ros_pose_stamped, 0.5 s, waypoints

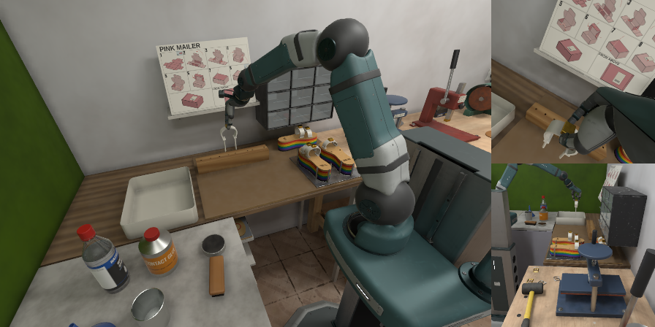R 314 -580 1202, 28 0 -96, 1 -100 0, 9, tips 15 30 124, 16 63 125, 6 44 64. Base. Camera 432 315 1581, -17 -83 -54, -97 24 -6
pose: {position: {x: 0.3137, y: -0.5800, z: 1.2023}, orientation: {x: -0.990, y: -0.004, z: -0.141, w: 0.001}}
gripper: {position: 0.0089}
thumb: {thumb_x: 0.0152, thumb_y: 0.0299, thumb_z: 0.1244}
index: {index_x: 0.0157, index_y: 0.0631, index_z: 0.1253}
middle: {middle_x: 0.0065, middle_y: 0.0443, middle_z: 0.0644}
base: {forward: 0.0000, left: 0.0000, turn_left: 0.000}

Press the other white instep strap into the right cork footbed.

pose: {position: {x: 0.3122, y: -0.5799, z: 1.2022}, orientation: {x: -0.990, y: -0.004, z: -0.143, w: 0.001}}
gripper: {position: 0.0000}
thumb: {thumb_x: 0.0154, thumb_y: 0.0354, thumb_z: 0.1231}
index: {index_x: 0.0159, index_y: 0.0574, index_z: 0.1239}
middle: {middle_x: 0.0068, middle_y: 0.0440, middle_z: 0.0651}
base: {forward: -0.0827, left: -0.0003, turn_left: 0.008}
